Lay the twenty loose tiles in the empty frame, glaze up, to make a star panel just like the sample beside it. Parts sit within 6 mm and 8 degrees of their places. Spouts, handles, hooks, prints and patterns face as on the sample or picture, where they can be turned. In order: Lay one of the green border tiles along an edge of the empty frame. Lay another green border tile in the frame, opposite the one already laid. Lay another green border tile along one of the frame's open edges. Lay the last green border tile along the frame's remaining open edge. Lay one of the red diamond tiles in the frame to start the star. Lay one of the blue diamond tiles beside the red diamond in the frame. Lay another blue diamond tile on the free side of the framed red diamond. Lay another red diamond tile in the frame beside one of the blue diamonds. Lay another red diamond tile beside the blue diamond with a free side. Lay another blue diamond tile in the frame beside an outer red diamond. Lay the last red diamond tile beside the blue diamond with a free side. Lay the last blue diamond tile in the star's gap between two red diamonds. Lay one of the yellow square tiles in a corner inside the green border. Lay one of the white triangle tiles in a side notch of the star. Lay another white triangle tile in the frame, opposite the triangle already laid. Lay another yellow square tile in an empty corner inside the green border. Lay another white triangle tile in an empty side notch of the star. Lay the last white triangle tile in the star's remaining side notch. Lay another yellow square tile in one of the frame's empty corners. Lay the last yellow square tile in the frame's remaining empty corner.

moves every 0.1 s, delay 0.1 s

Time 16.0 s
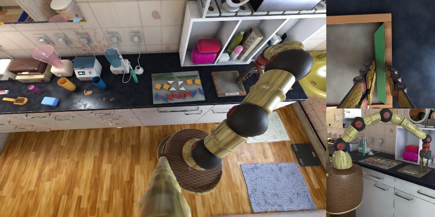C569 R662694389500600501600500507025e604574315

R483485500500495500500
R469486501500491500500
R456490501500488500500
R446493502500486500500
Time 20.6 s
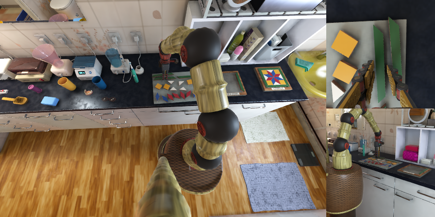C569 R503694397499600500491500600029e529559316

R501503499
R501500499
hold
R501498498500500500488
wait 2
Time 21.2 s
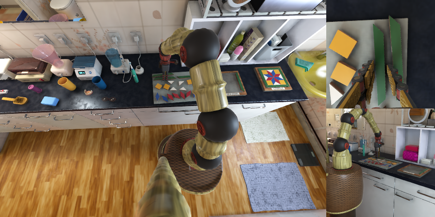C569 R503696397499600500491500600029e528560317

hold
hold
hold
hold
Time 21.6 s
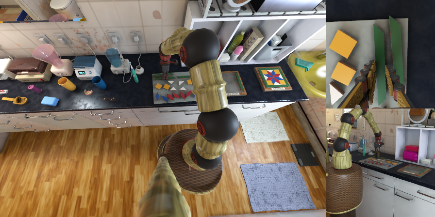C569 R503696397499600500491500600021e528560317

hold
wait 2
R501493499
R502488499
R508482498501503500500
